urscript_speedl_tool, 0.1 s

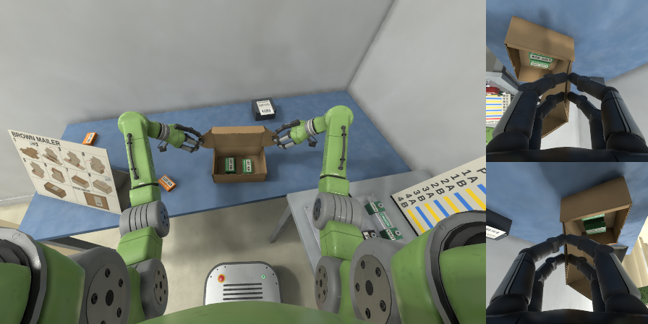R 145 598 516, -64 71 27, -36 4 -93, 0, tips 19 -6 145, 18 5 145, -18 5 145, -18 -9 147. L -185 597 501, 62 72 32, -43 -3 90, 0, tips 18 8 144, 18 -6 144, -18 -8 146, -18 7 147. Base. Head -2 56. Camera 770, 0 83 56, 100 0 0

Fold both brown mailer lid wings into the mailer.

speedl(in_tool([-0.010, 0.086, 0.010, 0.46, 0.10, 0.48]), a=5) # right
rq_move(254) # right
set_thumb([0.001, 0.023, -0.021]) # right
set_index([0.000, -0.030, -0.034]) # right
set_middle([0.000, -0.030, -0.032]) # right
set_ring([0.000, 0.028, -0.033]) # right
speedl(in_tool([-0.016, -0.082, 0.017, -0.47, 0.15, -0.44]), a=5) # left
rq_move(253) # left
set_thumb([0.000, -0.024, -0.006]) # left
set_index([0.000, 0.032, -0.013]) # left
set_middle([0.000, 0.030, -0.012]) # left
set_ring([0.000, -0.032, -0.012]) # left
set_base([0.000, 0.000, 0.00])
set_head([0.00, 0.00])
